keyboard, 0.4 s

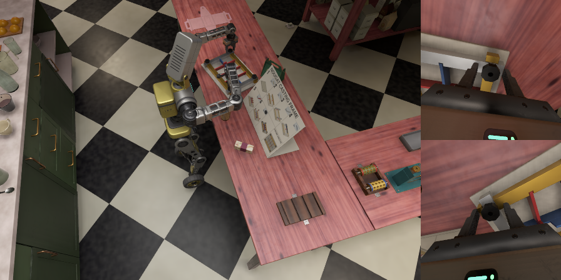R 92 1545 1309, 0 100 0, -24 0 97, 55. L 108 1547 1706, 0 100 0, 87 0 49, 55. Base. Camera 2547, -3 87 49, 100 3 0

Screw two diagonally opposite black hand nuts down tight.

R> e1 x30 L> s1 x30
